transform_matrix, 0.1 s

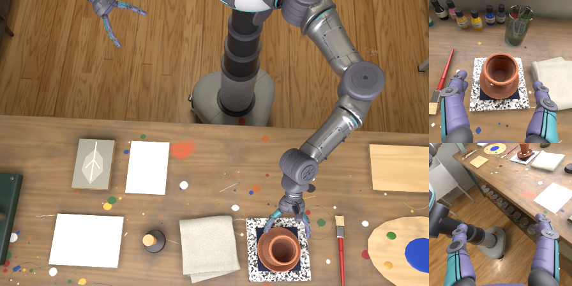R 353 -63 1101, -22 77 -59, 97 14 -18, 83, tips 0 -50 96, 8 49 97, -8 49 97. L 393 538 990, 53 51 -68, 69 -73 -1, 83, tips 0 49 96, 8 -47 97, -8 -48 97. Camera 546 465 1843, -19 -22 -96, -74 67 -1
right matrix: 0.054 0.973 -0.223 0.353 0.616 0.143 0.774 -0.063 0.786 -0.180 -0.592 1.101; gripper: 0.083; thumb: 0.000 -0.050 0.096; index: 0.008 0.049 0.097; middle: -0.008 0.049 0.097
left matrix: 0.496 0.686 0.533 0.393 0.460 -0.728 0.509 0.538 0.737 -0.007 -0.676 0.990; gripper: 0.083; thumb: 0.000 0.049 0.096; index: 0.008 -0.047 0.097; middle: -0.008 -0.048 0.097

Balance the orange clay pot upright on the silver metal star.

right matrix: 0.054 0.973 -0.223 0.353 0.616 0.143 0.774 -0.063 0.786 -0.179 -0.592 1.101
left matrix: 0.496 0.686 0.533 0.374 0.461 -0.728 0.508 0.520 0.736 -0.006 -0.677 1.015; thumb: 0.000 0.048 0.096; index: 0.008 -0.048 0.097; middle: -0.008 -0.047 0.097
